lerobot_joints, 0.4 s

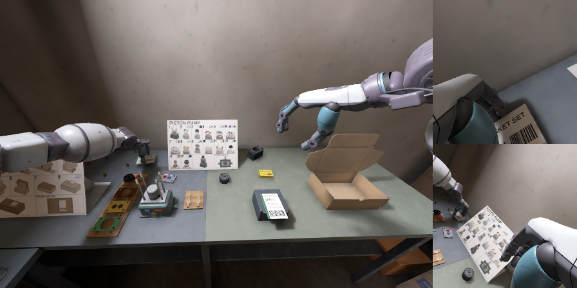R joints 75 61 -17 133 80 -81 22, 581 -225 414, 20 15 -97, 80 55 25, 59, tips 21 18 153, 30 98 155, 6 98 154. L joints 115 44 -116 62 73 -36 47, 955 454 37, 1 1 -100, -98 -21 -2, 69, tips 21 -8 153, 30 -98 155, 6 -98 155. Torso joints 462. Base. Head 0 33. Camera 216 0 621, 84 0 -54, 0 -100 0
{"right_j1.pos": 74.8, "right_j2.pos": 61.4, "right_j3.pos": -16.9, "right_j4.pos": 132.6, "right_j5.pos": 79.5, "right_j6.pos": -81.4, "right_j7.pos": 22.4, "right_grip.pos": 50, "right_thumb_x.pos": 21.2, "right_thumb_y.pos": 18.2, "right_thumb_z.pos": 153.3, "right_index_x.pos": 29.7, "right_index_y.pos": 98.0, "right_index_z.pos": 154.8, "right_middle_x.pos": 5.8, "right_middle_y.pos": 98.2, "right_middle_z.pos": 154.3, "left_j1.pos": 114.7, "left_j2.pos": 44.3, "left_j3.pos": -116.5, "left_j4.pos": 62.4, "left_j5.pos": 73.2, "left_j6.pos": -35.6, "left_j7.pos": 46.9, "left_grip.pos": 58, "left_thumb_x.pos": 21.3, "left_thumb_y.pos": -8.3, "left_thumb_z.pos": 153.1, "left_index_x.pos": 29.8, "left_index_y.pos": -97.8, "left_index_z.pos": 154.7, "left_middle_x.pos": 5.8, "left_middle_y.pos": -98.3, "left_middle_z.pos": 154.8, "t1.pos": 462.0, "forward.pos": 0.0, "left.pos": 0.0, "turn_left.pos": 0.0, "pan.pos": 0.0, "tilt.pos": 33.0}

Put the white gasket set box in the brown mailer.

{"right_j1.pos": 74.9, "right_j2.pos": 61.3, "right_j3.pos": -17.0, "right_j4.pos": 132.5, "right_j5.pos": 79.4, "right_j6.pos": -81.4, "right_j7.pos": 22.3, "right_grip.pos": 50, "right_thumb_x.pos": 21.6, "right_thumb_y.pos": 17.8, "right_thumb_z.pos": 153.1, "right_index_x.pos": 29.7, "right_index_y.pos": 97.8, "right_index_z.pos": 154.8, "right_middle_x.pos": 5.9, "right_middle_y.pos": 98.2, "right_middle_z.pos": 153.9, "left_j1.pos": 123.1, "left_j2.pos": 47.2, "left_j3.pos": -116.0, "left_j4.pos": 67.1, "left_j5.pos": 78.5, "left_j6.pos": -42.2, "left_j7.pos": 40.2, "left_grip.pos": 46, "left_thumb_x.pos": 22.2, "left_thumb_y.pos": -22.1, "left_thumb_z.pos": 152.9, "left_index_x.pos": 29.6, "left_index_y.pos": -91.0, "left_index_z.pos": 154.1, "left_middle_x.pos": 5.8, "left_middle_y.pos": -93.7, "left_middle_z.pos": 154.1, "t1.pos": 462.0, "forward.pos": 0.0, "left.pos": -0.1, "turn_left.pos": 0.0, "pan.pos": -0.1, "tilt.pos": 33.0}
